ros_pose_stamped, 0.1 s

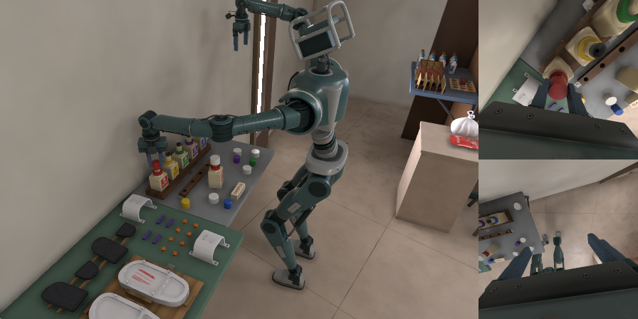R 505 -237 463, 0 0 -100, 0 -100 0, 110. L 563 488 155, 0 0 -100, -86 -52 0, 33. Base. Camera -225 1368 985, 34 -74 -58, -91 -42 1
right_pose: {position: {x: 0.5048, y: -0.2375, z: 0.4630}, orientation: {x: -1.000, y: 0.000, z: 0.000, w: 0.000}}
right_gripper: {position: 0.1100}
left_pose: {position: {x: 0.5630, y: 0.4879, z: 0.1550}, orientation: {x: 0.871, y: -0.492, z: 0.002, w: 0.000}}
left_gripper: {position: 0.0333}
base: {forward: 0.0000, left: 0.0000, turn_left: 0.000}

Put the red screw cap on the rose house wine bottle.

right_pose: {position: {x: 0.5052, y: -0.2373, z: 0.4628}, orientation: {x: -1.000, y: 0.000, z: 0.000, w: 0.000}}
left_pose: {position: {x: 0.5619, y: 0.4881, z: 0.1520}, orientation: {x: 0.723, y: -0.691, z: 0.002, w: 0.001}}
left_gripper: {position: 0.0003}
base: {forward: 0.0001, left: 0.0000, turn_left: 0.000}
